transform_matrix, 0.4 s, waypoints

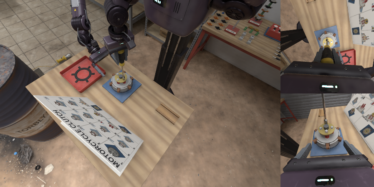R 340 -178 937, 0 84 -54, 100 0 0, 110. L 342 -65 1101, 0 -1 -100, 94 -34 0, 29. Base. Camera 611 255 1539, -38 -28 -88, -65 76 4
right matrix: 0.000 1.000 0.002 0.340 0.540 -0.002 0.841 -0.178 0.841 0.001 -0.540 0.937; gripper: 0.110
left matrix: 0.344 0.939 0.001 0.342 0.939 -0.344 -0.009 -0.065 -0.008 0.004 -1.000 1.101; gripper: 0.029
base: 0.000 0.000 0.000

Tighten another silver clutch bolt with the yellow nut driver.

right matrix: 0.001 1.000 0.001 0.341 0.540 -0.002 0.842 -0.178 0.842 0.000 -0.540 0.937
left matrix: 0.291 0.957 0.000 0.342 0.957 -0.291 -0.006 -0.065 -0.006 0.002 -1.000 1.101; gripper: 0.000
base: 0.000 0.000 0.001
